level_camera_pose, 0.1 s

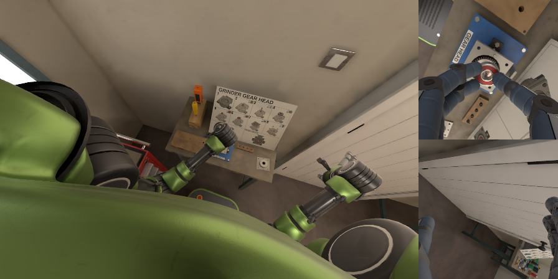R 544 676 171, 59 64 48, 50 -77 41, 126, tips 0 -75 146, 12 74 147, -12 74 147. L 54 797 344, -1 100 0, -14 0 99, 13, tips 0 13 146, 12 -15 148, -12 -17 147. Base. Head 20 66. Camera 918, 0 91 41, 100 0 0
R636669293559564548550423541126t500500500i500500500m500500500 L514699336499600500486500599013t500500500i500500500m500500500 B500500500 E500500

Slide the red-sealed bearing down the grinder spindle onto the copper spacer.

L518700335500600500500500600000t500492497i500509497m500507498
